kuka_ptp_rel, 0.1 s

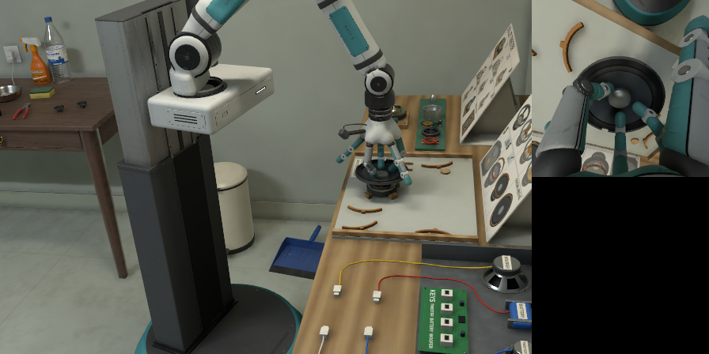R joints -17 38 114 0 28 -58, 514 142 77, 0 0 -100, 26 97 0, 41, tips 0 -29 147, 111 -36 131, 17 23 147, -17 23 146, -109 -36 133. Torso joints 748. Base. Camera 1082 -1312 863, -48 75 -45, 86 50 -9

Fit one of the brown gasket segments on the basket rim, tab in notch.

PTP_REL {A1 0.02, A2 -0.98, A3 0.20, A4 -0.01, A5 0.79, A6 -0.01}
GRIP(42.2)
SET_index({index_x 0.9, index_y 0.2, index_z -1.1})
SET_little({little_x -1.2, little_y 0.1, little_z -1.5})
